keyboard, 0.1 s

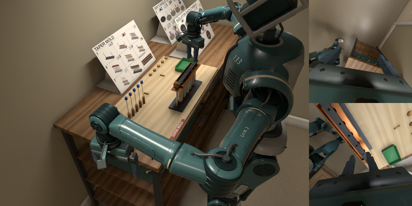R 161 669 1146, 0 100 0, -64 0 77, 34. L -148 634 451, 0 100 0, -95 0 31, 110. Base. Camera 1742, -4 65 76, 100 5 0

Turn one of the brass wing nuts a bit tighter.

R> a11 s21 q6
